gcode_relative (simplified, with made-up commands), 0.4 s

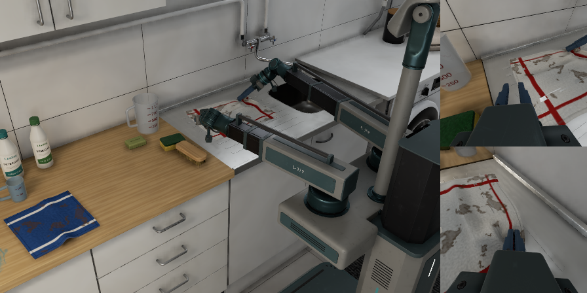R 866 -167 25, 46 55 -70, 77 -64 0, 2. L 759 162 74, 80 -32 -50, -37 -93 0, 20. Camera -625 1175 1073, 65 -53 -55, -63 -78 0

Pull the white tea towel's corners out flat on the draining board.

T1 G91 G1 X-0.1 Y0.8 Z-7.5 A-1.9 B1.4 C0.0 S0.0
T2 G91 G1 X0.0 Y-0.1 Z0.0
